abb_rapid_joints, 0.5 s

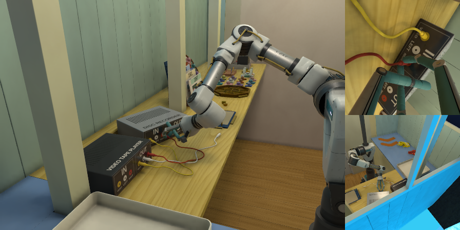R joints 124 15 -128 108 -123 79 -56, 662 -110 39, 76 -34 -56, 51 -23 83, 34, tips 0 52 156, 9 1 199, -10 1 199. Torso joints 303. Camera 237 888 553, 35 -87 -36, -93 -36 -3
MoveAbsJ [124.2,14.6,-127.8,107.7,-122.9,79.1,-56.2], vmax, fine, tool0;
g_MoveTo 34.3;
Set_thumb [0.0,51.8,155.9];
Set_index [9.0,1.3,199.2];
Set_middle [-9.6,0.6,199.2];
Set_torso [302.6];

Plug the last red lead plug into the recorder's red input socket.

MoveAbsJ [123.8,15.8,-127.6,106.3,-123.6,78.3,-58.2], vmax, fine, tool0;
g_MoveTo 32.8;
Set_thumb [0.0,51.7,156.6];
Set_index [-8.6,-1.4,193.1];
Set_middle [6.9,-3.3,193.1];
